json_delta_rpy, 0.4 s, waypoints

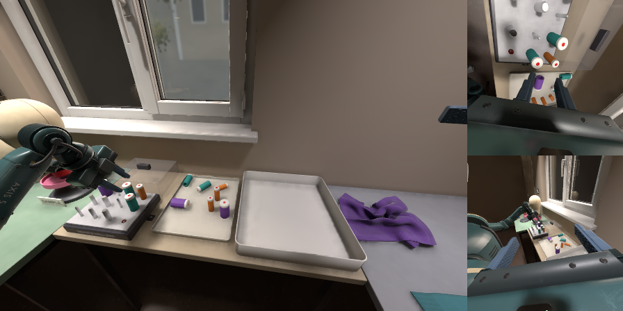R 235 -274 429, 58 81 -7, 81 -57 17, 110. L 541 305 173, 39 -22 -90, 88 -19 43, 38. Base. Camera 119 -9 492, 86 -9 -50, -10 -99 0

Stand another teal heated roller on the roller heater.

{"right": {"position": {"x": 0.0, "y": 0.0, "z": 0.2}}, "left": {"position": {"x": 1.4, "y": -7.0, "z": -30.7}, "rotation": {"roll": -10.9, "pitch": 10.1, "yaw": 15.0}}, "base": {"forward": 0.1, "left": 0.0, "turn_left": 0.0}}
